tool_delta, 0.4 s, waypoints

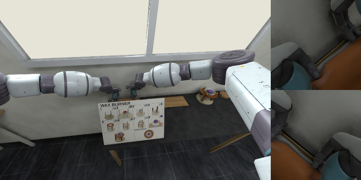R -10 615 573, 2 98 -22, -26 21 94, 29, tips 21 33 153, 30 82 155, 6 82 155. L -174 621 542, 2 98 -22, -6 -22 -97, 29, tips 21 -33 153, 30 -83 155, 6 -83 154. Base. Head -5 42. Camera 695, 0 67 74, 100 0 0

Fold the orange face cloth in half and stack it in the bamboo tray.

R500499497500500500501t500500500i500501500m500500500 L500501497500500500499t500500500i500500500m500501500 B500500500
